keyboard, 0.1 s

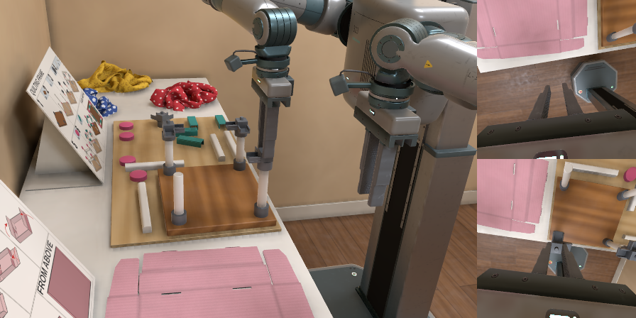R 77 444 942, 0 100 0, -22 0 98, 27. L 247 419 722, 0 100 0, -20 0 98, 31. Base. Camera 640, 2 45 89, 100 -4 0

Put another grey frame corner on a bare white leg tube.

R> d1 f3 w1 x27
